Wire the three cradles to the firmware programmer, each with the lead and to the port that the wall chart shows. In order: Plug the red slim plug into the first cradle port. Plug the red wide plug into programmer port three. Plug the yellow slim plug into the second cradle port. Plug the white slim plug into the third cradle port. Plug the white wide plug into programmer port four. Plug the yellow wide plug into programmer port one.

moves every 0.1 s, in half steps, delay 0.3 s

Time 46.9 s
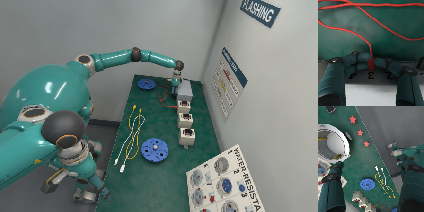C540 R460622306500600500411500545126t500425646i512574647m488574647e400597279 L547683506502600500508500600008t500515629i512492629m488488630e472619517

L498500499
hold
hold
hold
L502500501t500488493
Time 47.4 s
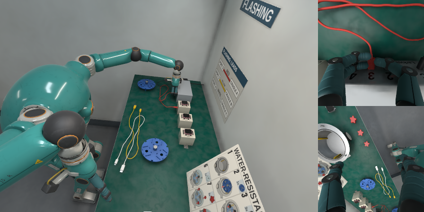C540 R461622306500600500411500545126t500425646i512574647m488574647e400597279 L546683506503600500508500600008t500515629i512492629m488488630e471618518

L504500501t500494497i500501498m500504497
L502498501t500505501i500489501m500492500
L500492500t500513502i500485501m500487500
L494478500t500516502i500485501m500486500
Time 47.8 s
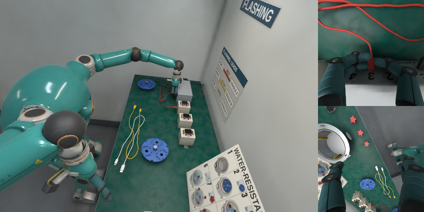C540 R461622306500600500411500545126t500425646i512574647m488574647e400597279 L546683506502600500508500600008t500515629i512492629m488488630e471618518

L487464500t500512501i500487500m500489500
L475452492500494500500t500505500i500492500m500495500
L464448482500488500500
L456462473499478502500t500499499e474468527
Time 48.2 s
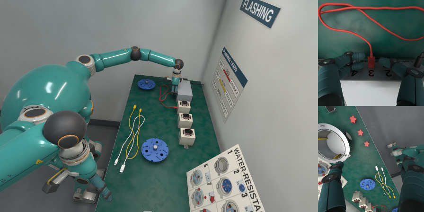C540 R461622306500600500411500545126t500425646i512574647m488574647e400597279 L546680506503600500508500600034t500527631i512478630m488475631e471617518

L454478466499468502500
L454492462499464502500
L452496459499464502500
L452500459499464502500
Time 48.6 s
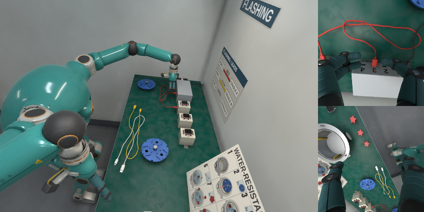C540 R461622306500600500411500545126t500425646i512574647m488574647e400597279 L538671502503600500495500600041t500530630i512472630m488472630e466611524

L452500461499464502500
L452500461499464502500
L452500459499464502500
L452500459499464502500
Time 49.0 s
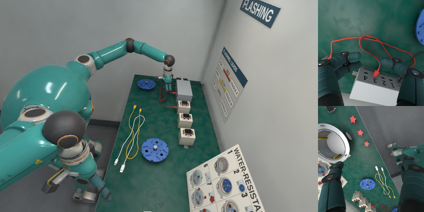C540 R461622306500600500411500545126t500425646i512574647m488574647e400598279 L527670493502600501468500595040t500529630i512472630m488472630e461608528

L454500460499464502500
L454498460499464502500e496488501
L452500459499464502500e496484499
L452500459499464502500e498492499
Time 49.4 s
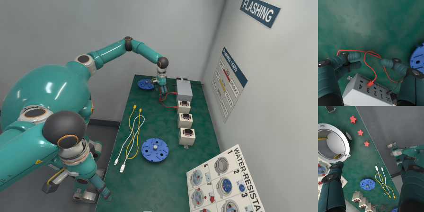C540 R461622306500600500411500545126t500425646i512574647m488574647e400598279 L516670484502600501444500583040t500529630i512472630m488472630e458607531

L452500461499464502500e501498498
L454500462499466502500e501496498
L454500460500466500500e504492493
L452504459500464500500
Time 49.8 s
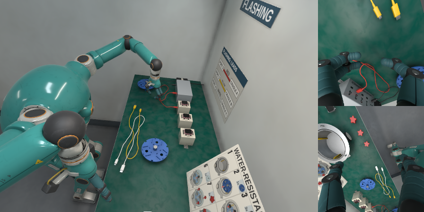C540 R461622306500600500411500545126t500425646i512574647m488574647e400598279 L506670475501600501423500564040t500529630i512472630m488472630e458605531

L452508459499464502500
L456518462499464502500
L461528466500464500500
L467540472498466499500
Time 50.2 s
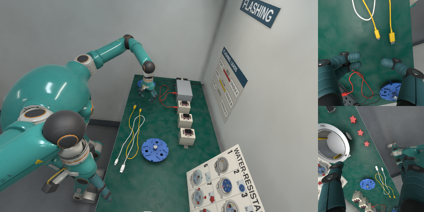C540 R461622306500600500411500545126t500425646i512574647m488574647e400598279 L495671466500600501409500542040t500529630i512472630m488472630e458603530

L477548482497472501500
L487546489499484502500
L493534496
L499518497
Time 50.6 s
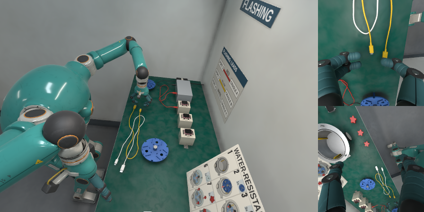C540 R461622306500600500411500545126t500425646i512574647m488574647e400598279 L488678459500600500401500517040t500529630i512472630m488472630e461605527

hold
hold
hold
L502500501500498500500t500495500i500505500m500505500
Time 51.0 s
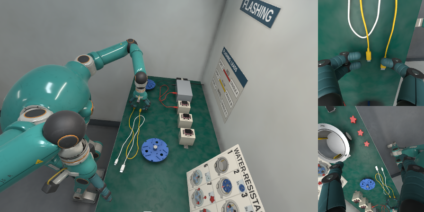C540 R461622306500600500411500545126t500425646i512574647m488574647e400598279 L486684458500600500401500512040t500529630i512472630m488472630e463609526

L503504499
L503508497t500495500m500505500
L503510497i500505500m500505500
L505510497500498500500t500498500i500505500m500504500e503498497
L503510499t500498500
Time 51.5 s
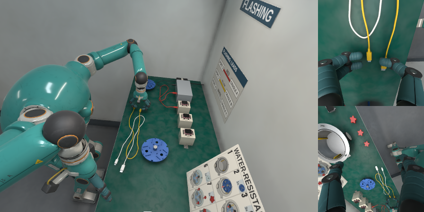C540 R461622306500600500411500545126t500425646i512574647m488574647e400598279 L487685457500600500401500512032t500525629i512476630m488476630e463609526

L503510497t500497500
L503512499t500499499m500502500
L503510499t500495497i500504498m500505498
L503510499499498497500t500499499i500501500m500501500
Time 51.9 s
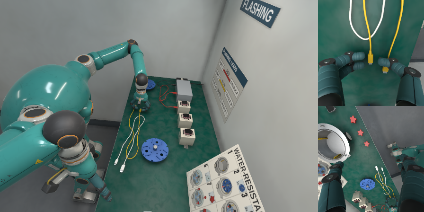C540 R461622306500600500411500545126t500425646i512574647m488574647e400598279 L487687457500600500401500511025t500523630i512481630m488480630e464609525

L501510498t500500501i500499501m500499501
L500510500500500500500
L500510500
L500508500m500499500
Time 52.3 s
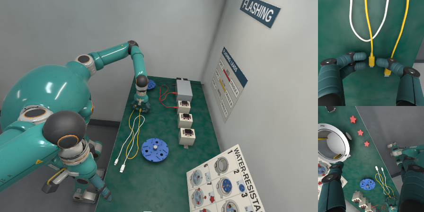C540 R461622306500600500411500545126t500425646i512574647m488574647e400598279 L488689457501600500400501510020t500519628i512483630m488483630e465611525

L500506500
L500500500
hold
hold
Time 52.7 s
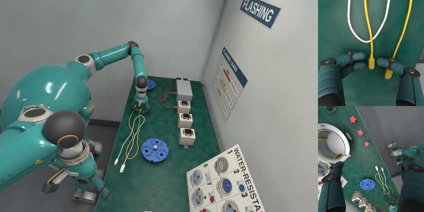C540 R461622306500600500411500545126t500425646i512574647m488574647e400598279 L488691457501600500401501510022t500520629i512481630m488481630e465612525

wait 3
Lt500495500i500505500m500505500
hold
Lt500495500i500505500m500505500
Lt500497500i500505500m500505500
Lt500497500i500505500m500505500
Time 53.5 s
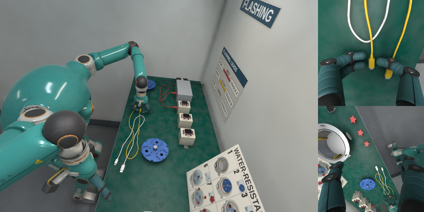C540 R461622306500600500411500545126t500425646i512574647m488574647e400598279 L488691457500600500401500510019t500518630i512483631m488483631e465612525

Lt500497500i500505500m500505500
Lt500501500i500505500m500500499
Lt500500499i500501499m500501499
L500502500t500495496i500503497m500505497
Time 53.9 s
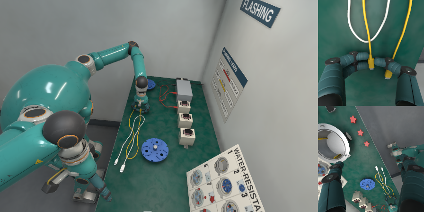C540 R461622306500600500411500545126t500425646i512574647m488574647e400598279 L488691457500600500401500510009t500515630i512489631m488488631e465612525

Lt500489494i500506496m500509496
L500502500t500487492i500509494m500511494
L500502500t500488493i500509495
L500504500i500509495m500511495
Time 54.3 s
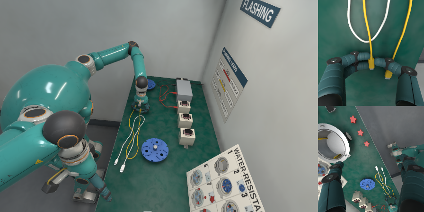C540 R461622306500600500411500545126t500425646i512574647m488574647e400598279 L488691457500600500401500510008t500514629i512490630m488489630e465612525

hold
hold
L498502499
hold
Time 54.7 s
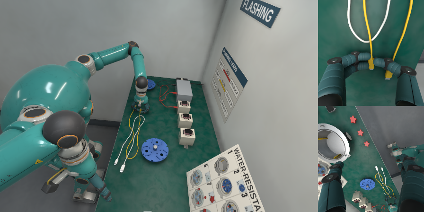C540 R461622306500600500411500545126t500425646i512574647m488574647e400598279 L488691457501600500401501510006t500513628i512492629m488489630e465612525

hold
L505484497
L510466495499504502500
L517458493500514500500
L520458492500526500500
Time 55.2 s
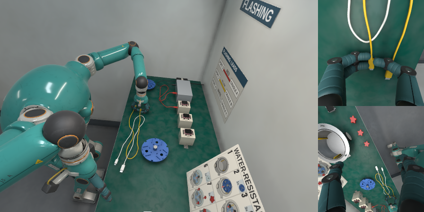C540 R461622306500600500411500545126t500425646i512574647m488574647e400598279 L488691457501600500401501510006t500513628i512491629m488489630e465612525

L523464489500534500500
L527468488499536497500
L530474487499536497500
L532480485500536500500
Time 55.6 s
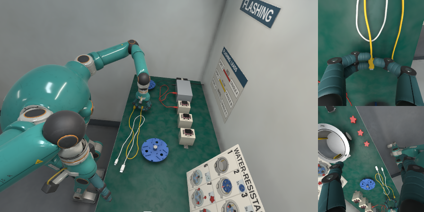C540 R461622306500600500411500545126t500425646i512574647m488574647e400598279 L491683455500600500402500521006t500513628i512492629m488489630e466609523

L535486482500536500500e516494476
L538492481499536497500
L537496483499536497500
L535498482499536497500
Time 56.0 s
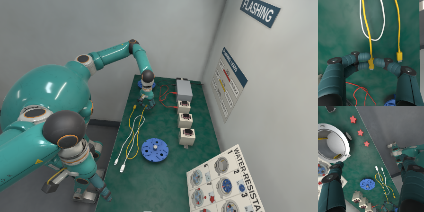C540 R461622306500600500411500545126t500425646i512574647m488574647e400598279 L498677452501600499412501547006t500513628i512492629m488489630e468608520

L538500481499536497500
L538502481498536499500
L537500483498534499500
L537500483499534497500
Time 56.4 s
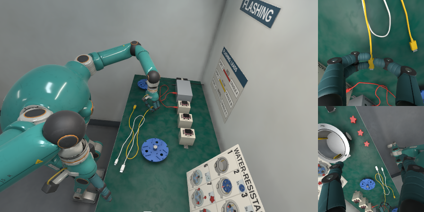C540 R461622306500600500411500545126t500425646i512574647m488574647e400598279 L506676448502600498428502569006t500513628i512492629m488489630e472608515

L538500481499536497500
L538502481500536500500e514502471
L537500483500536500500
L537500483499536497500
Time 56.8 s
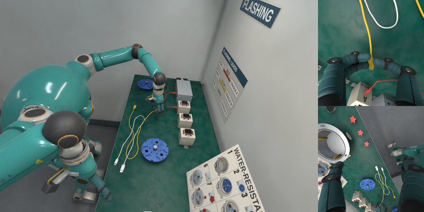C540 R461622306500600500411500545126t500425646i512574647m488574647e400598279 L514676444502600497449503586006t500513628i512492629m488489630e475610510

L537504483499534497500
L538502481498536499500
L537504483498536499500
L539510485499534497500
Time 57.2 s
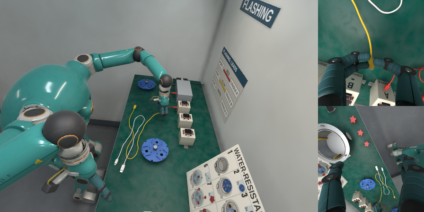C540 R461622306500600500411500545126t500425646i512574647m488574647e400597279 L523676440501600496475504597006t500513628i512492629m488489630e479612502

L542518487499528497500
L544524487498520499500
L537526491498510499500
L527522496
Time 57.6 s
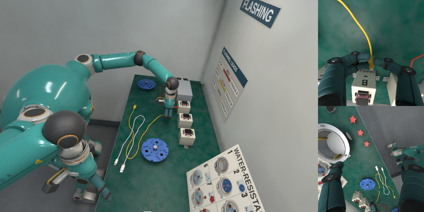C540 R461622306500600500411500545126t500425646i512574647m488574647e400597279 L531677436500600495501505600006t500513628i512492629m488489630e482615495

L515512499501500498500
L504504499
L502502501
hold
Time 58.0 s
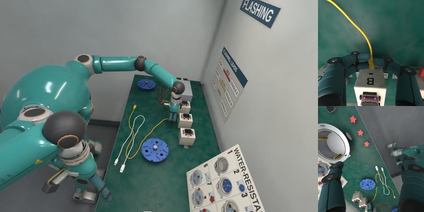C540 R461622306500600500411500545126t500425646i512574647m488574647e400597279 L539682434500600494511506599006t500513628i512492629m488489630e484619487

hold
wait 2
L503500499
L505500497496502499500
L507500498
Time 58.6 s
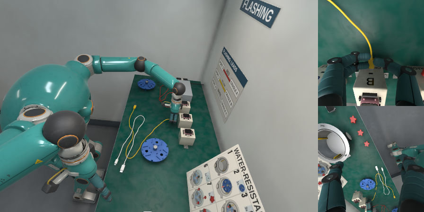C540 R461622306500600500411500545126t500425646i512574647m488574647e400597279 L540683434500600495511505599006t500513628i512492629m488489630e484620487

L509502499496500499500
L509502499
L509500499
L509498499
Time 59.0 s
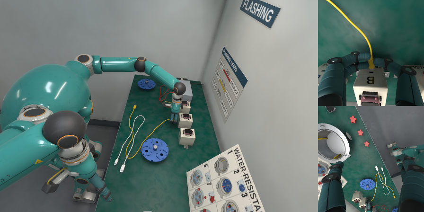C540 R461622306500600500411500545126t500425646i512574647m488574647e400597279 L541683434501600493512507599006t500513628i512492629m488489630e484620487

L509498499
L508500501
L513500500501500498500
L515500501
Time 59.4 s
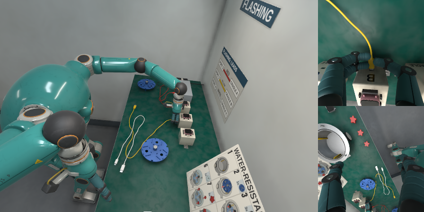C540 R461622306500600500411500545126t500425646i512574647m488574647e400597279 L543683434501600492511508599006t500513628i512491629m488489630e484621485

L516500501
L517500499
L519500500
hold
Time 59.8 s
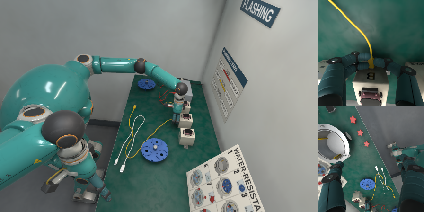C540 R460622306500600500411500545126t500425646i512574647m488574647e400597279 L544683434501600492512508599006t500513628i512491629m488489631e484621483

hold
L510500501
L506500502
L502500501
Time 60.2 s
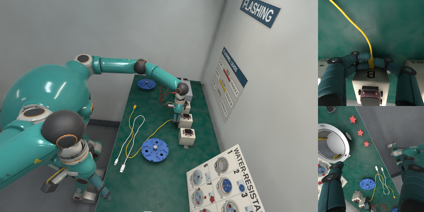C540 R460622306500600500411500545126t500425646i512574647m488574647e400597279 L545683434501600492512507599006t500513628i512492629m488489631e485621482

L502500501
L500500500
hold
L500500500
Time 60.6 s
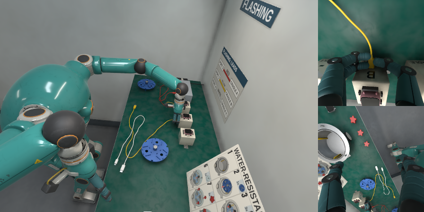C540 R461622306500600500411500545126t500425646i512574647m488574647e400597279 L545683434502600492512507599006t500513628i512492629m488489631e484621483

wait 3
L497500501e501492503
hold
hold
L497498501
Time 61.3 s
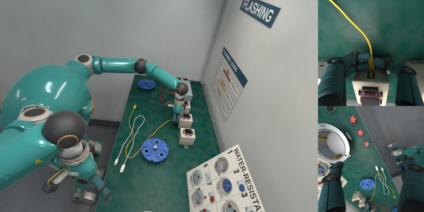C540 R461622306500600500411500545126t500425646i512574647m488574647e400597279 L545683434502600492512508599006t500513628i512492629m488489631e484621483

hold
hold
hold
L500500500t500491495i500507497m500509495
